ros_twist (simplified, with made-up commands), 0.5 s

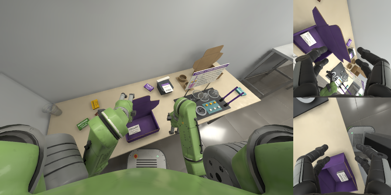R 298 -167 141, 0 0 -100, -100 0 0, 70, tips 18 -43 147, 18 43 147, -18 43 147, -18 -43 147. L 329 90 348, 64 0 -77, 77 -7 64, 76, tips 18 46 146, 18 -46 147, -18 -46 146, -18 46 146. Base. Head 0 57. Camera 100 1 780, 54 0 -84, 0 -100 0

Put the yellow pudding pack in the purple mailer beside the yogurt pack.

right_twist: {linear: {x: 0.000, y: 0.000, z: 0.000}, angular: {x: 0.00, y: 0.00, z: 0.00}}
right_gripper: {position: 0.070}
right_thumb: {thumb_x: 0.000, thumb_y: 0.000, thumb_z: 0.000}
right_index: {index_x: 0.000, index_y: 0.000, index_z: 0.000}
right_middle: {middle_x: 0.000, middle_y: 0.000, middle_z: 0.000}
right_ring: {ring_x: 0.000, ring_y: 0.000, ring_z: 0.000}
left_twist: {linear: {x: 0.207, y: 0.096, z: 0.088}, angular: {x: -0.05, y: -0.21, z: 0.02}}
left_gripper: {position: 0.076}
left_thumb: {thumb_x: 0.000, thumb_y: 0.000, thumb_z: 0.000}
left_index: {index_x: 0.000, index_y: 0.000, index_z: 0.000}
left_middle: {middle_x: 0.000, middle_y: 0.000, middle_z: 0.000}
left_ring: {ring_x: 0.000, ring_y: 0.000, ring_z: 0.000}
cmd_vel: {linear: {x: 0.000, y: 0.000}, angular: {z: 0.000}}
head: {pan: 0.00, tilt: 0.00}
